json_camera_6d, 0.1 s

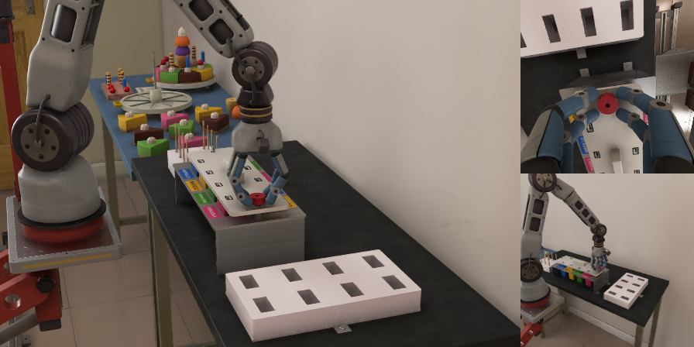R -5 41 1489, 2 94 34, -98 8 -17, 25, tips 19 -20 146, 18 21 146, -18 21 146, -18 -21 146. Camera 698, -1 -94 -35
{"arm": {"position": [-0.005, 0.041, 1.489], "rotation": [0.187, 0.333, -0.924, -0.982, 0.079, -0.170], "gripper": 0.025, "thumb": [0.019, -0.020, 0.146], "index": [0.018, 0.021, 0.146], "middle": [-0.018, 0.021, 0.146], "ring": [-0.018, -0.021, 0.146]}}

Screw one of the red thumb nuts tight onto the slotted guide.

{"arm": {"position": [-0.005, 0.041, 1.489], "rotation": [0.606, 0.264, -0.751, -0.795, 0.223, -0.564], "gripper": 0.025, "thumb": [0.019, -0.020, 0.147], "index": [0.018, 0.020, 0.147], "middle": [-0.018, 0.020, 0.146], "ring": [-0.018, -0.021, 0.146]}}
